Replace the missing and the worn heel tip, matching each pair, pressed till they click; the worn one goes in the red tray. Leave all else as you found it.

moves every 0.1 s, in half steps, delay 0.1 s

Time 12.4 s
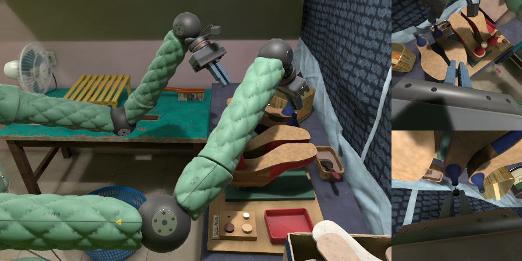C534 R572628471544585528446500584014e475635367 L520615484555568452426513434007e417676533

R498512498
R498512498
R498512500
R498512500e499502506
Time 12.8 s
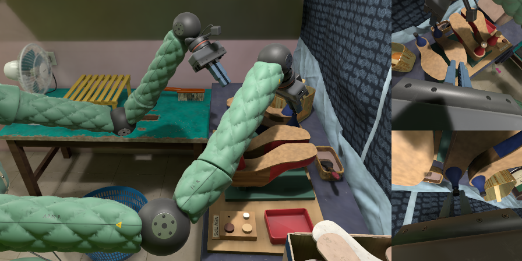C534 R572631471545585528446500584014e475637366 L520615484555568452426513434007e417676533

Re499500506
hold
hold
R500516500
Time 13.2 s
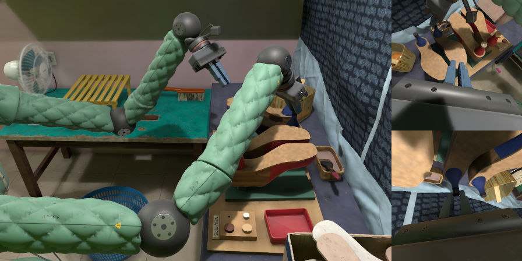C534 R572632471545585529446500584014e475637365 L520615484555568452426513434007e417676533

R500526500
R500532500
R500536500
R502532500
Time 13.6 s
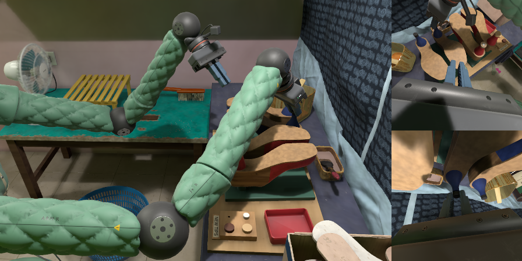C534 R572634471546584529446500584016e475638365 L520615484555568452426513434007e417676533

R502532500
R502528500
R500516500
R500502500
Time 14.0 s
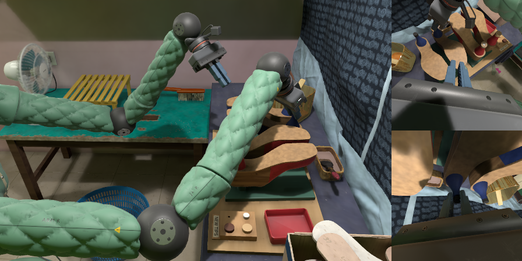C534 R572636471545585529446500584016e475640365 L520615484555568452426513434007e417676533

R500490500
R500486500
hold
hold
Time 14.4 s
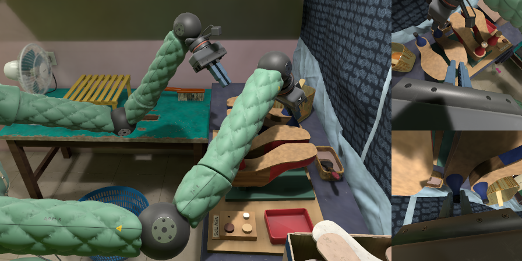C534 R572637471544586528446500584016e475639366 L520615484555569452426513434007e417676533

R500492500
R498496500503500496510
R498498500503500496509
hold
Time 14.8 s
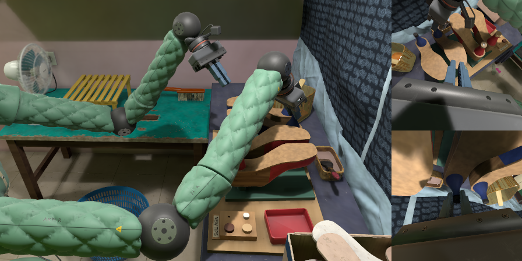C534 R572637471544585528447500585016e475640365 L520615484555568452426513434007e417676533

hold
hold
hold
R498494500
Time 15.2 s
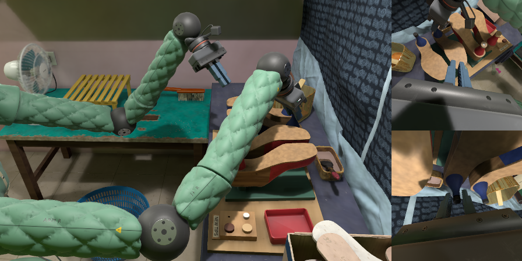C534 R572637471545585528447500584025e475640365 L520615484555568452426513434007e417676533

R500478498
R500462500
R500456500
R500462500
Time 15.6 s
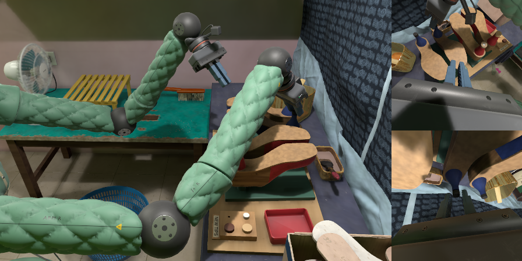C534 R573632471545585529446500584025e475638366 L520615484555568452426513434007e417676533

R500478498
R498490498
hold
R498496500500500500475
hold
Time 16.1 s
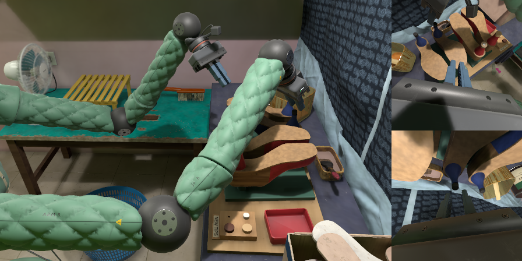C534 R573628471545585529446500584025e475635367 L520615484555568452426513434007e417676533

hold
hold
hold
R498504498
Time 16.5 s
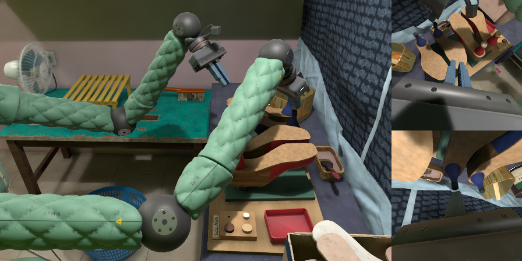C534 R573628471545585528446500584000e475635367 L520615484555568452426513434007e417676533

R498510498
R498512498
R496510497
R496516497
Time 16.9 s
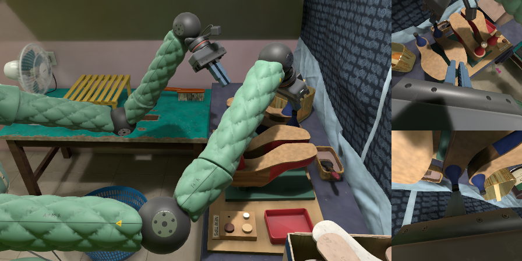C534 R573630471545585529446500584000e475636367 L520615484555568452426513434007e417676533

R498524500
R500530500
R500538500
R502542500
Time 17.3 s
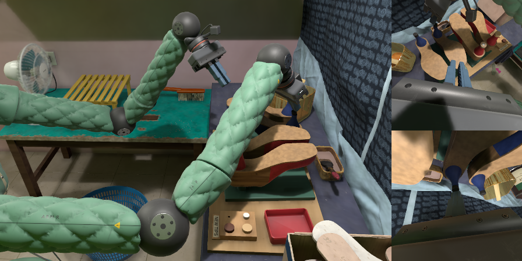C534 R573630471546584529446500584000e475637366 L519615484555568452426513434007e417676533

R502546500
R502548500
hold
R502536500
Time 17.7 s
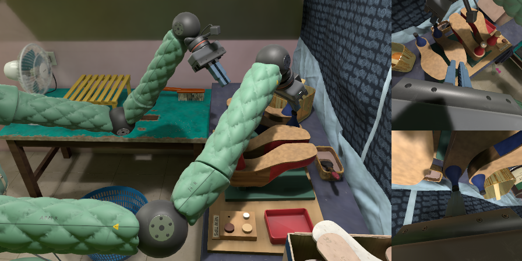C534 R572630471547583530446500584000e475638366 L519615484555568452426513434007e417676533

R502522502
R502506502
R500494500
R498490500
